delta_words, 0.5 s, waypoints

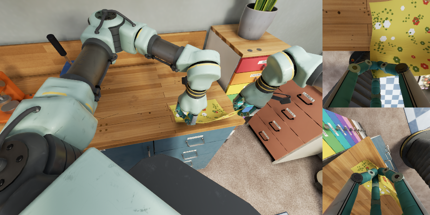R 325 439 368, -3 98 17, -75 9 -65, 0, tips 0 -5 148, 8 7 149, -7 2 148. L 104 439 323, -1 100 7, 75 -4 66, 0, tips 0 9 143, 5 0 142, -5 -5 143. Camera 1374, 1 76 65, 100 -1 0

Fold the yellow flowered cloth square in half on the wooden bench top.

R left 11 down 36 away 40 tipaway 1 open 38t500527480i467478470m533483472 L left 12 down 36 away 41 tipnear 4 tipright 1 open 14t500483489i480509484m521514482
